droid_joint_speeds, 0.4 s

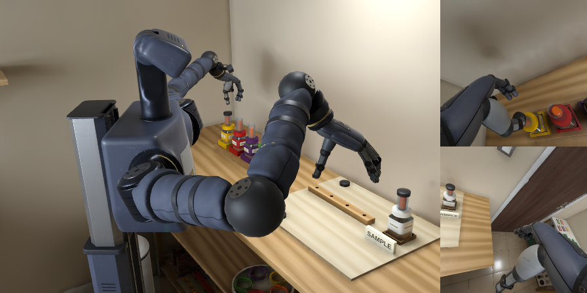R joints 110 45 -76 116 -100 97 -111, 486 -149 389, 0 0 -100, 100 0 0, 96, tips 15 -12 123, 21 106 124, 4 106 125, -13 107 122, -28 104 102. L joints 106 112 -82 53 80 -68 -15, 175 883 241, 1 1 -100, -67 -74 -2, 45, tips 15 -17 124, 24 -76 125, 6 -78 125, -9 -40 64, -21 -39 57. Torso joints 669. Base. Camera 323 -1098 857, -10 92 -39, 99 9 -5

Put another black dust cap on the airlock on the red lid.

[0.00, 0.00, 0.00, 0.00, 0.00, 0.00, 0.00, 0.00, 0.000, 0.000, 0.000, 0.000, 0.000, 0.000, 0.000, 0.000, 0.000, 0.000, 0.000, 0.000, 0.000, 0.000, 0.000, -0.17, 0.07, -0.28, 0.95, -0.38, 0.12, 1.35, 0.47, 0.000, 0.000, 0.000, 0.000, 0.000, 0.000, 0.000, 0.000, 0.000, 0.000, 0.001, 0.003, -0.001, 0.001, 0.008, 0.000, 0.000, 0.000, 0.000]
